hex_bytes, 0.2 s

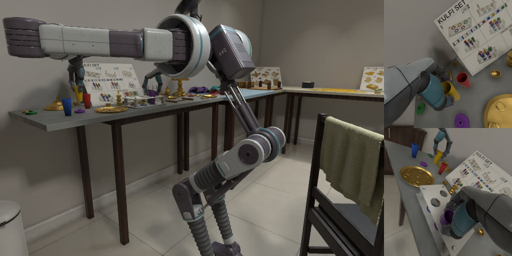R -248 143 1520, -4 100 -1, -100 -4 4, 35, tips 20 29 153, 33 86 155, 8 85 154. L -625 103 1327, 0 100 0, 71 0 -70, 31, tips 21 -33 153, 34 -85 154, 9 -84 154. Base. Camera 1047, 0 24 97, 100 0 0

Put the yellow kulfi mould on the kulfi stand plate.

800800800800800800AF77FD7D98028058268027FF81E8019E58E37278097F883FDCD800800800800800800800800800800800800
